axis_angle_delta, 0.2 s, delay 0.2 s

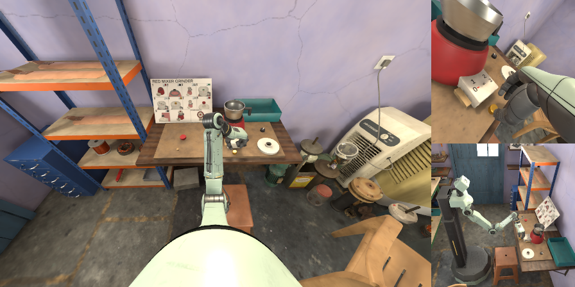R 657 -112 81, 2 -6 -100, 36 -93 7, 35, tips 20 29 149, 30 83 150, 8 83 150, -14 49 80. Base. Head 0 46. Camera 111 0 665, 69 0 -72, 0 -100 0

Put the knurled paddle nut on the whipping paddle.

position: -0.1 0.1 -2.1; rotation: -0.22 -0.98 -0.04 0.1; gripper: 3.4; thumb: 0.0 0.0 0.0; index: 0.0 0.0 0.0; middle: 0.0 0.0 -0.1; ring: 0.0 0.0 0.1
base: 0.0 0.0 0.0
head: -0.1 0.0
